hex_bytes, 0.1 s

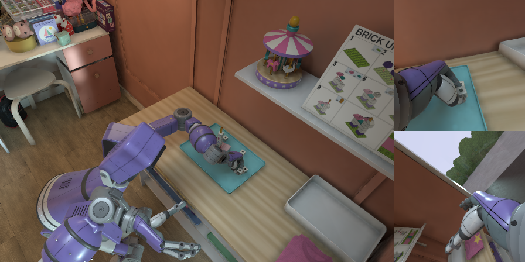R 11 692 304, 94 6 34, 33 10 -94, 96, tips 15 -12 123, 21 106 124, 4 106 125, -13 107 122. L 261 1114 773, 36 91 -19, -61 7 -79, 9, tips 15 -28 124, 15 -62 125, 7 -43 68, -10 -41 60. Base. Camera 1922, 3 74 68, 100 -5 0

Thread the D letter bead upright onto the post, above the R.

8008008008008008000008008008008008008008008008008008008007E07B170580B8027EDFFF8008008008008008008017FF7ED800800800800800800
